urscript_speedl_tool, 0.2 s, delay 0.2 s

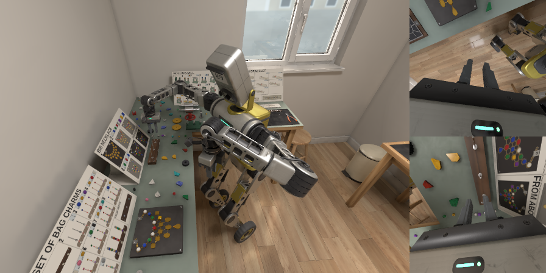R -337 730 967, 1 100 -7, -100 0 -10, 25. L 20 560 478, 0 100 1, 48 -1 88, 24. Base. Camera 877, -1 63 78, 100 1 0

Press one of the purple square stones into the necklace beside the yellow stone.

speedl(in_tool([-0.079, -0.016, -0.005, 0.00, 0.00, 0.00]), a=5) # right
rq_move(197) # right
speedl(in_tool([0.000, 0.000, 0.000, 0.00, 0.00, 0.00]), a=5) # left
rq_move(199) # left
set_base([0.000, 0.000, 0.00])
